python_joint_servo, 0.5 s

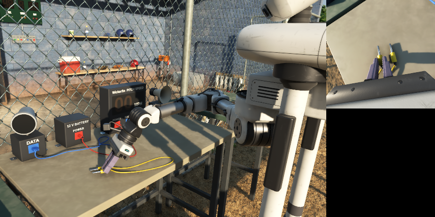R joints 44 90 -95 125 76 -52 17, 667 243 25, 23 53 -82, 92 -38 1, 12. Torso joints 561. Base. Camera -30 729 500, 64 -72 -28, -74 -67 4
arm.servo_j([0.765, 1.566, -1.663, 2.174, 1.332, -0.906, 0.301])
arm.gripper.move(0.012)
torso.move(0.561)
base.move(0.000, 0.000, 0.000)

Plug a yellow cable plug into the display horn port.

arm.servo_j([0.901, 1.666, -1.530, 2.191, 1.437, -0.976, 0.396])
arm.gripper.move(0.000)
torso.move(0.559)
